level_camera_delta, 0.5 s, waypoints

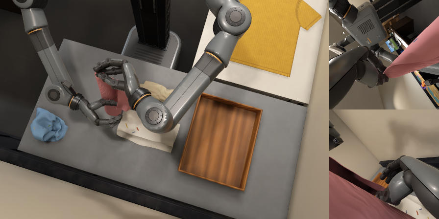R -176 880 177, 95 24 21, 22 1 -98, 30, tips 17 23 123, 26 70 124, 6 70 125, -15 70 121. L -182 666 244, -96 18 20, -20 0 -98, 0, tips 14 -42 123, 24 -49 125, 6 -51 125, -13 -48 121. Base. Camera 1165, 0 98 20, 100 0 0

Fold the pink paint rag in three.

R500500500500500500501t500500500i500500500m500500500r500500500 L500500500t506476489i499517492m500508496r500500500 B500500500
